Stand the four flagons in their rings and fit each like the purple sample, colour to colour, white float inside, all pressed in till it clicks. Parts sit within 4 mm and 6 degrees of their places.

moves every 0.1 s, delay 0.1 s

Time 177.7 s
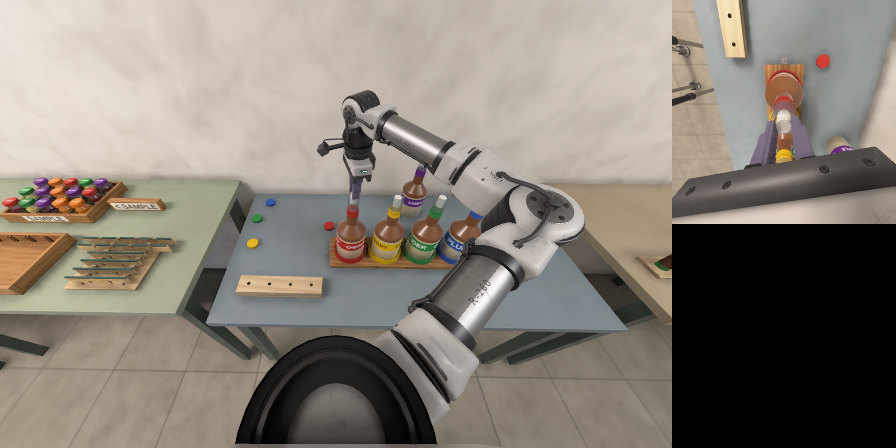C548 R511607374500600500479500598020e567560304 E500548

hold
hold
hold
hold
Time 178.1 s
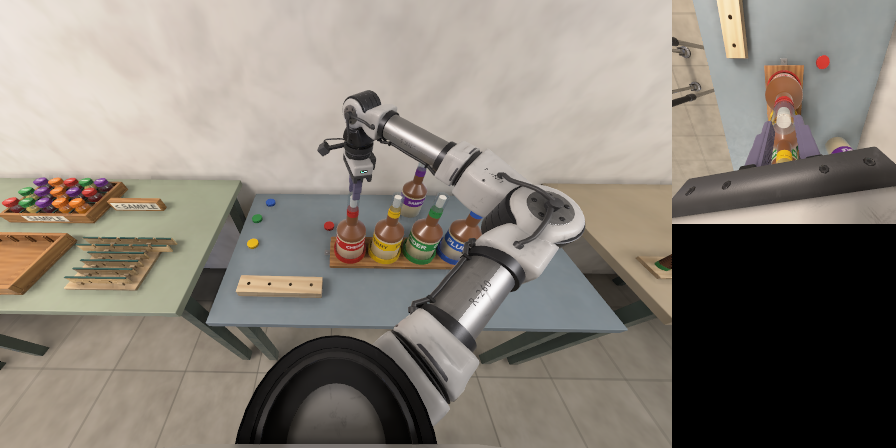C548 R511607374499600500479500598028e567560303 E500548

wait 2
R495493501
R488486501
R473485502
R460489504500500499504
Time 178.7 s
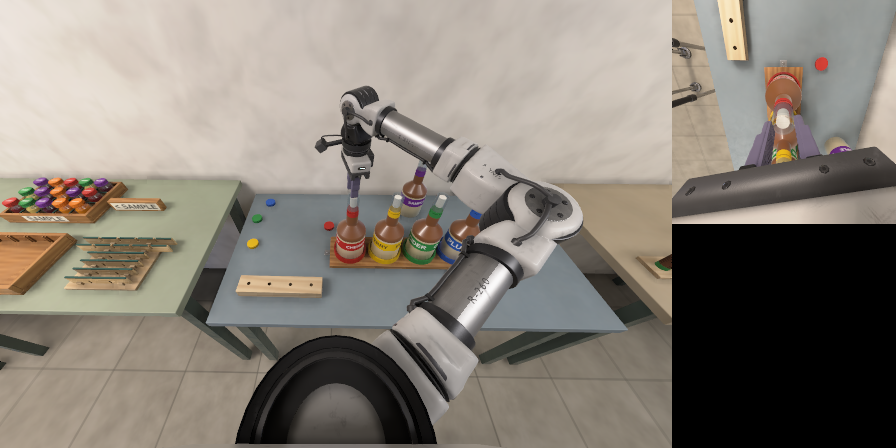C548 R509604375499600500479499598028e566558305 E500548

R451500505
R449512505500500500512
R453524505
R457532505500500500519
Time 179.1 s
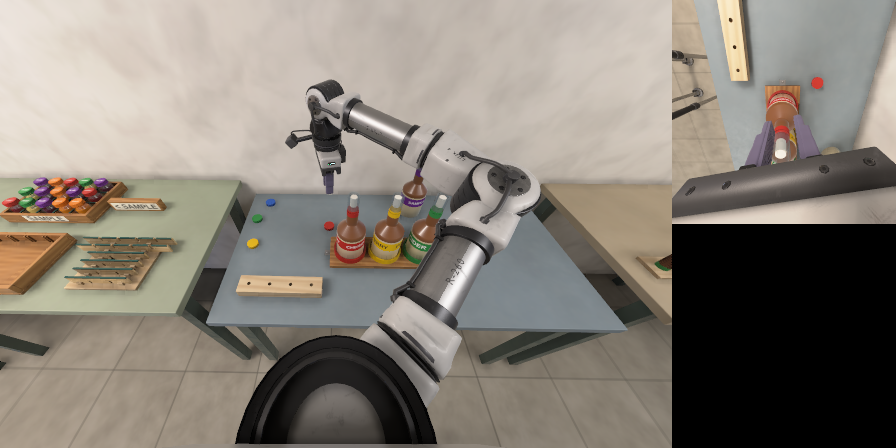C548 R490603376500600500479500598028e555557314 E500548

R461539504
R463541504501500501508
R465542504
R465542504500500500505
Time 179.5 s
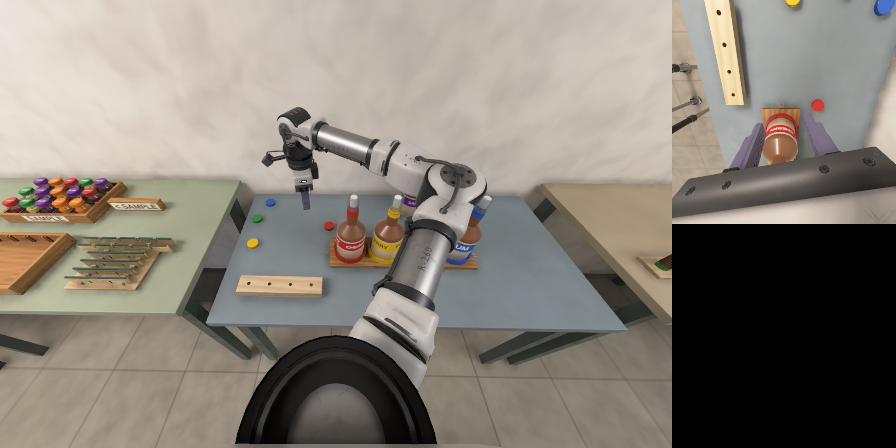C548 R472619378500600500479500598055e545563323 E500548

R464541504
R462541504
R462540504
R462539504
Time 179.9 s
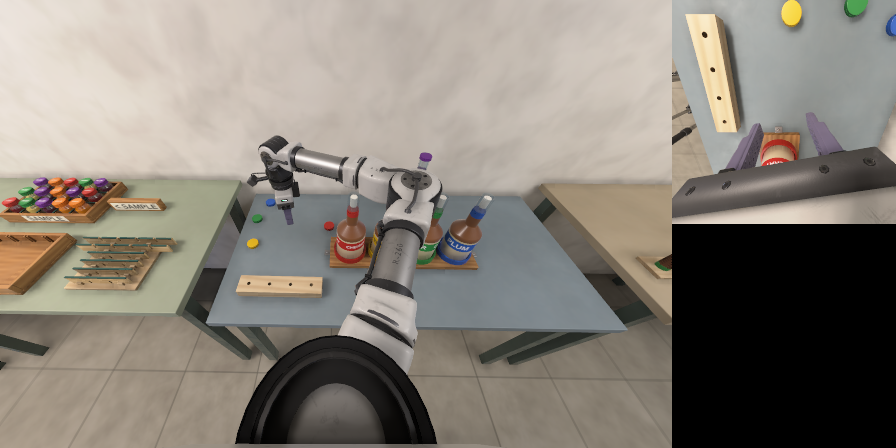C548 R457637380500600500479500598060e533572331 E500548

R461537504
R459536504
R458536504
R457535504
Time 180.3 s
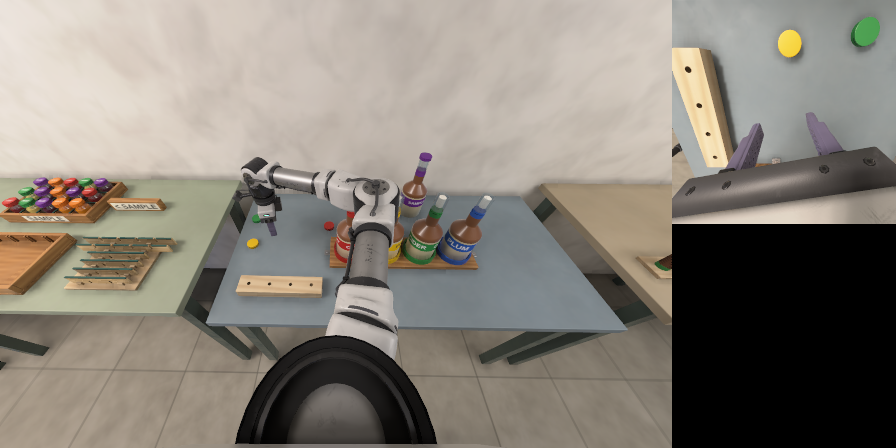C548 R440653382500600500479500598060e517581336 E500548

R458533505
R459531505
R466526503
R475519502
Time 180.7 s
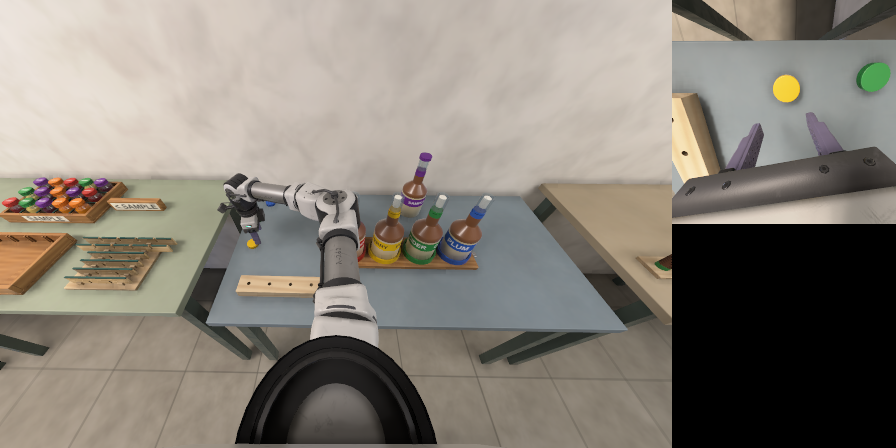C548 R422667383500600500479500598060e498590337 E500548

R487509502
R496502501
hold
hold
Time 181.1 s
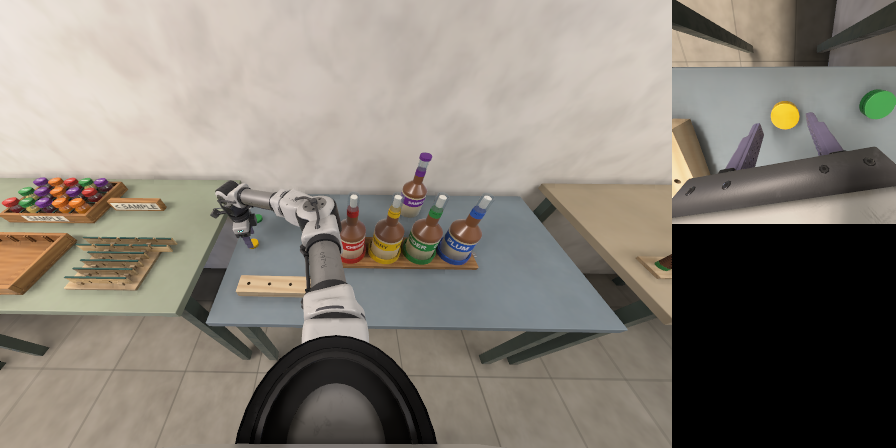C548 R415672384500600500479500598060e489593336 E500548

R499511501
R498520502
R498520501
R499511500
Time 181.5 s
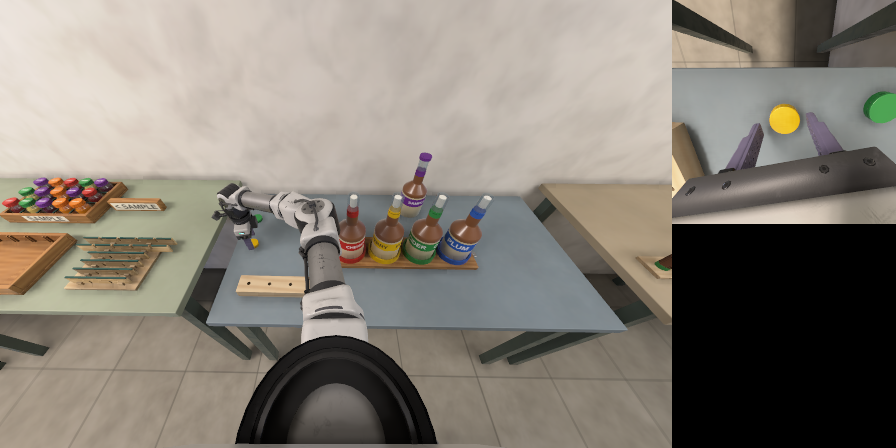C548 R415677384500600500479500598060e488595335 E500548

R500505500
hold
hold
R500500500500500500472
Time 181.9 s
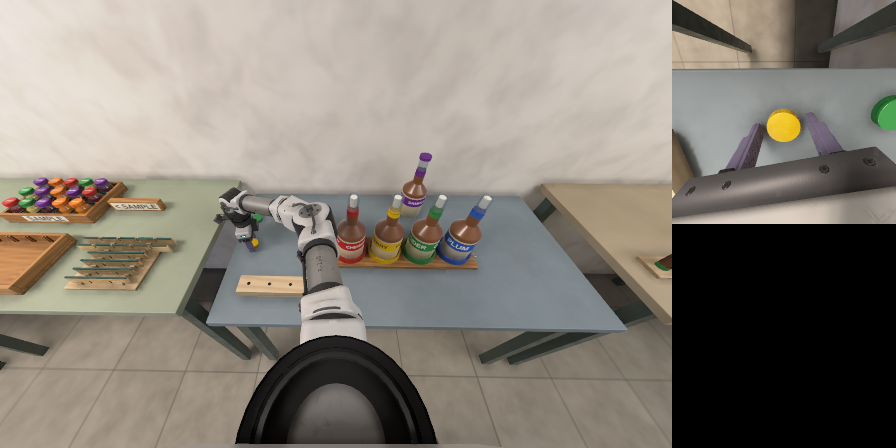C548 R415680385500600500479500598060e487597335 E500548

hold
hold
hold
hold
hold
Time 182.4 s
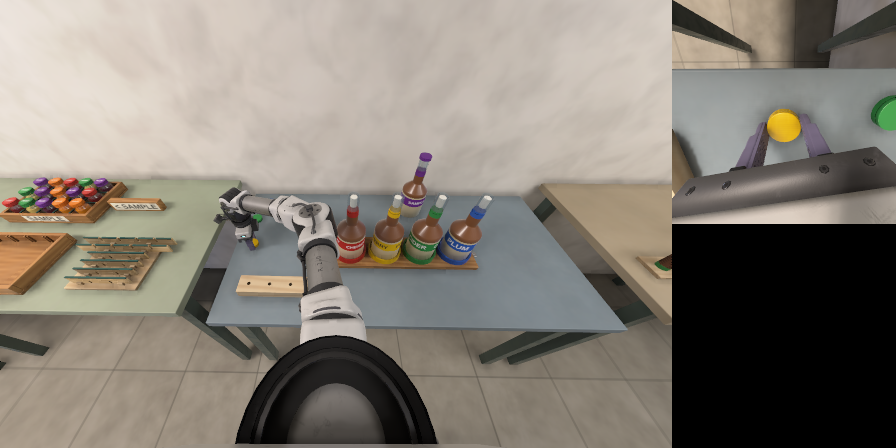C548 R415680385500600500479500598043e487597335 E500548

hold
hold
R503492499
R507483499
R519476499
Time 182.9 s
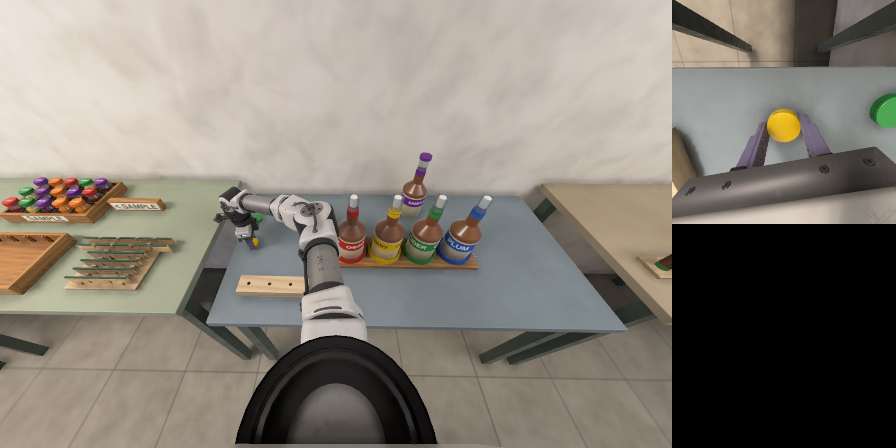C548 R416677384500600500479500598042e488596335 E500548

R532473498
R540470497
R542467497
R543465497e545484497
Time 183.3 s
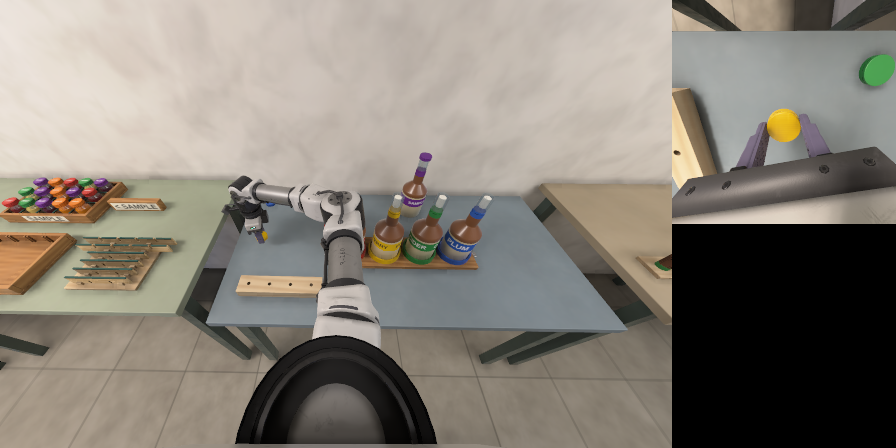C548 R429666383499600501479499598042e503589337 E500548

R543464497e544484494
R542463497e540480493
R540463497
R539462497
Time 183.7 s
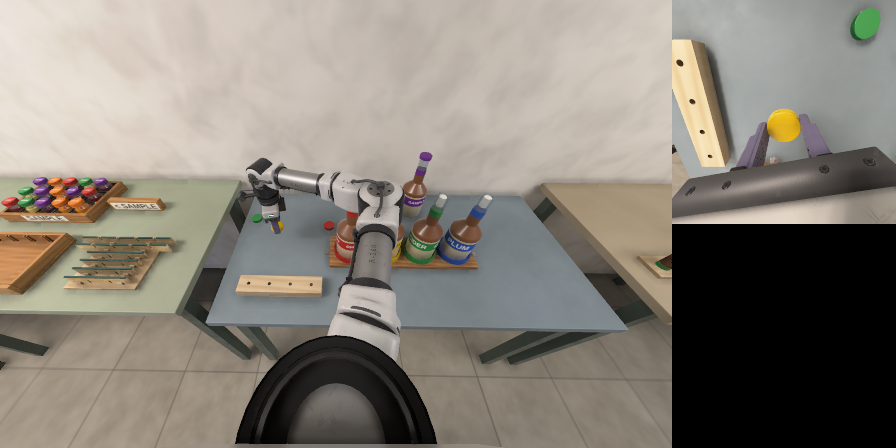C548 R447649382500600501479499598042e522580335 E500548

R539461498
R539461498
R538461498
R538460498
